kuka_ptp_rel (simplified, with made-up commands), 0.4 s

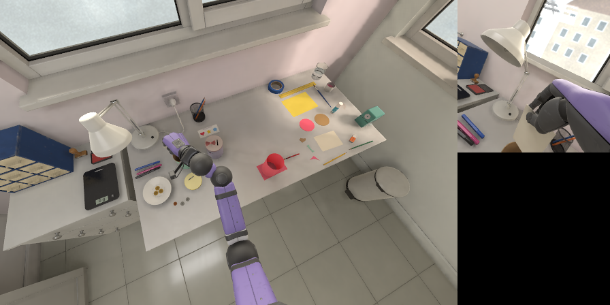R joints 8 16 97 -42 -41 32, 612 103 253, 39 36 -85, 86 18 48, 0, tips 16 44 122, 21 62 123, 3 51 123, -12 52 120, -28 54 107. Torso joints 324. Base. Camera 254 -23 843, 36 -16 -92, -40 -92 0

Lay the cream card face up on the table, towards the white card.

PTP_REL {A1 3.93, A2 1.34, A3 -4.89, A4 6.27, A5 7.22, A6 -4.28}
GRIP(0.5)
SET_thumb({thumb_x -1.9, thumb_y -0.9, thumb_z 0.3})
